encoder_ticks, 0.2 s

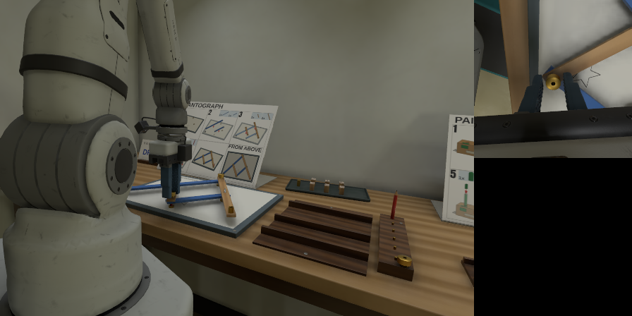R joints -40 9 140 0 31 -79, 306 204 833, 0 0 -100, 88 48 -1, 27. Torso joints 394. Camera -25 -360 1038, 68 71 -18, 73 -68 5
1595,2146,3645,2046,2405,1153,27,394

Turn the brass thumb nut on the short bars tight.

1594,2146,3645,2043,2404,822,27,394
